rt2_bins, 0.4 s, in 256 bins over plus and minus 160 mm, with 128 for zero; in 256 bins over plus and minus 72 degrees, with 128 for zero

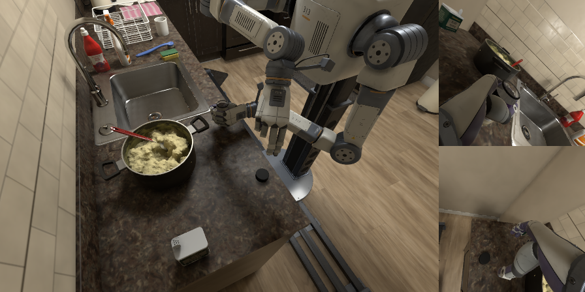R 413 253 220, 0 0 -100, 56 83 0, 84, tips 15 -2 124, 23 96 125, 6 96 125, -10 40 66, -21 39 59. L 467 -66 84, 59 -80 -13, -81 -59 -5, 0, tips 16 -39 120, 21 -52 122, 4 -46 121, -12 -48 121, -27 -63 109. Camera 680 530 648, -23 -57 -79, -92 39 -2

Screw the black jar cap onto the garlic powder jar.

0 128 129 57 128 128 150 33 128 128 128 128 128 128 128 128 128 128 128 128 128 128 128 128 128 112 128 128 128 255 128 128 128 128 128 128 128 128 128 128 128 128 128 128 128
